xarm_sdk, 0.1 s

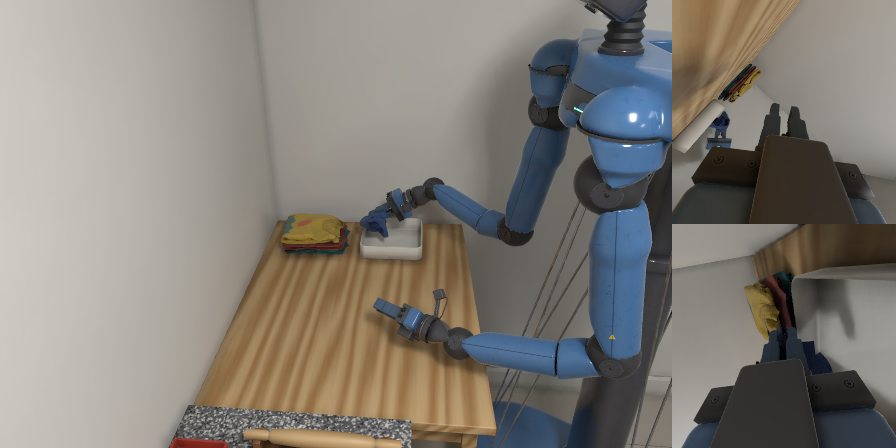R 537 -486 91, 88 1 -47, -47 0 -88, 12. L 485 9 96, 84 -54 3, 31 52 79, 14. Base. Camera 422 1095 937, 13 -87 -48, -99 -13 -5
right.set_servo_cartesian([537.3, -485.9, 90.8, -118.0, 0.1, -89.6])
right.set_gripper_position(109)
left.set_servo_cartesian([484.5, 9.2, 96.0, 87.9, 37.3, 56.1])
left.set_gripper_position(130)
base.move(0.0, 0.0, 0.0)

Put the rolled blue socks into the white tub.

right.set_servo_cartesian([536.4, -487.9, 77.5, -118.1, 0.1, -89.9])
right.set_gripper_position(55)
left.set_servo_cartesian([484.6, 9.3, 96.0, 87.9, 37.3, 56.1])
base.move(0.0, 0.2, 0.0)
